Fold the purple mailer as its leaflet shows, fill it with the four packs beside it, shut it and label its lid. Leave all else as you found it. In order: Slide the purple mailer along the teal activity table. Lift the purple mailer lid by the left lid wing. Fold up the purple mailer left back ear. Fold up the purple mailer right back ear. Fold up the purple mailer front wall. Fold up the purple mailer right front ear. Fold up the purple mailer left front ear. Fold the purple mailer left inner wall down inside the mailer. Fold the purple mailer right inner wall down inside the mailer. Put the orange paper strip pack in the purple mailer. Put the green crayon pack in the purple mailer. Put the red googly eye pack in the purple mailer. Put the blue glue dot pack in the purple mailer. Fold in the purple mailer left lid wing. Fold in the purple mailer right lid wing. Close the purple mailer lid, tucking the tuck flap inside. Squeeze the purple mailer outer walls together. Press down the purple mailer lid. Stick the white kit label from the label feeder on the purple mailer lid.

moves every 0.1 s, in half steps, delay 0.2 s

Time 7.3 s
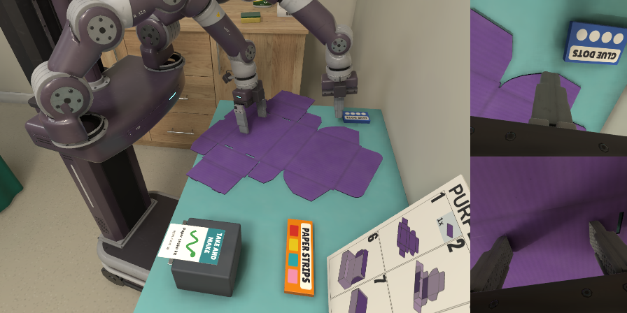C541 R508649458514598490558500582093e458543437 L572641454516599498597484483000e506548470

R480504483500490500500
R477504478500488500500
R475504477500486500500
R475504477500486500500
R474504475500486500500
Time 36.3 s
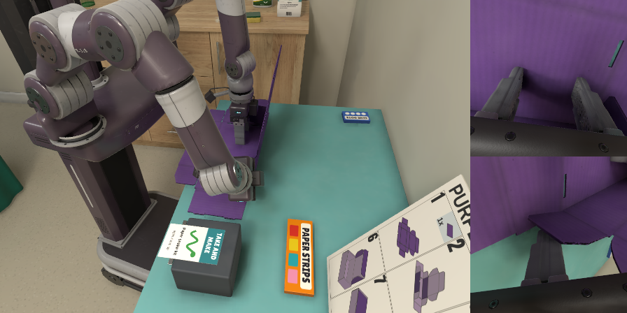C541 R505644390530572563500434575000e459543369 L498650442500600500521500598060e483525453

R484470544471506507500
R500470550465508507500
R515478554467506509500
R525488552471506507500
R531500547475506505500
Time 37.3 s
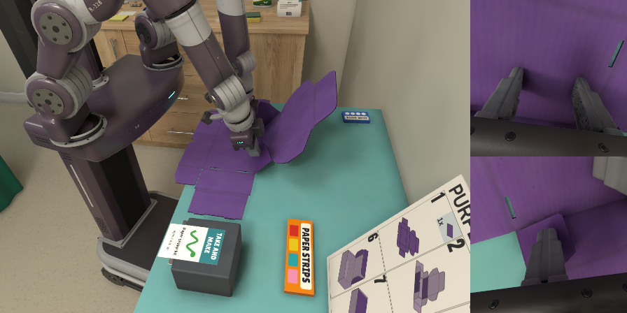C541 R508640412526594522514474596000e456526398 L498650442500600500520500598060e483525453

R512512505
R502500501
R482476490504498498500
R467454477508498499500
R468448463513498497500
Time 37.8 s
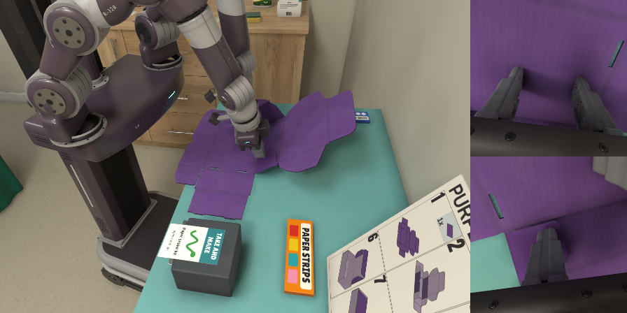C541 R511643413526595520514476596000e460529401 L498650442500600500520500598060e483525453

R476450454515496497500
R484444447518496497500
R482440443517492498500
R461456444499470502500
R435478443479446506500
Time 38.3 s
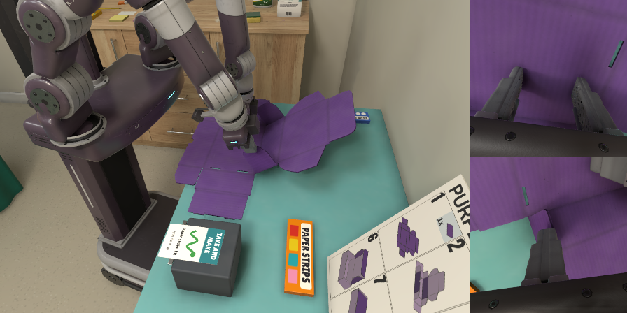C541 R504628402528590532510464593000e449521392 L498650442500600500520500598060e483525453

R421488445468434507500
R417492444465432507500
R412496453465432507500
R409502463464432509500
R407508474464432509500
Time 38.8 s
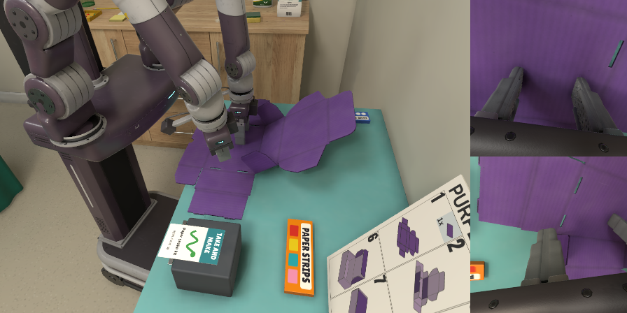C541 R486623387511597523464483592000e439514388 L498650442500600500520500598060e483525453

R412512484467436509500
R441508493479458506500
hold
hold
hold
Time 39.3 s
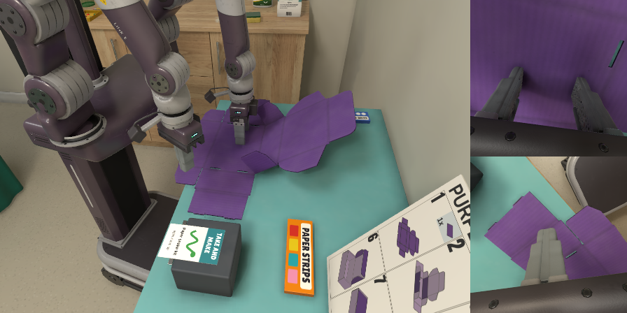C541 R467625383501600501425500566000e430509392 L498650442500600500520500598060e483525453

hold
hold
L503514500 B499500501
L507514495500500500500 B497500503
L511514491500502500500 B495500505
L514514486 B493499507
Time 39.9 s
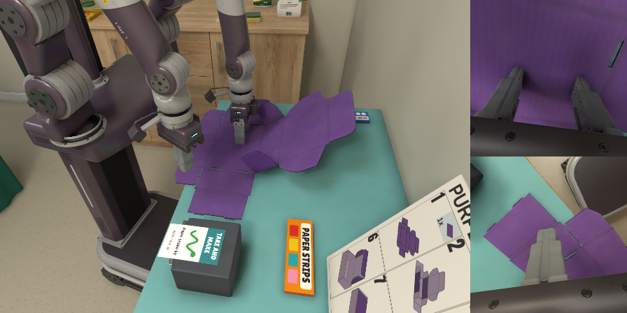C541 R467625383500600500425500566000e430509393 L498650442500600500520500598060e483525453

L518514481500504500500 B491499510
L522514477500504500500 B489499512
L525514474500504500500 B487499513
L527514471500506500500 B486499514
L528514469498506499500 B485499515
